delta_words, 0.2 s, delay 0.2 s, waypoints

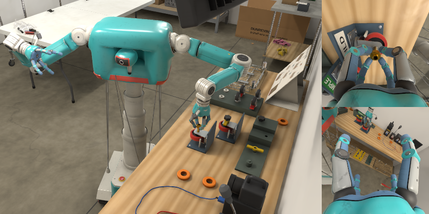R -498 663 1326, 88 33 -35, -44 29 -85, 126, tips 0 -73 123, 72 0 123, 0 72 123, -72 0 123. L 216 901 1186, -3 100 1, -96 -2 -29, 25, tips 0 20 124, 19 0 123, 0 -19 122, -19 0 122. Base. Camera 1012, 2 56 83, 100 -3 0

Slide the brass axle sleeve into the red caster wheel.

R right 0 L right 1 up 12 away 1 tipright 1 open 7t500503500i504500500m500496500r496500501 B500500500
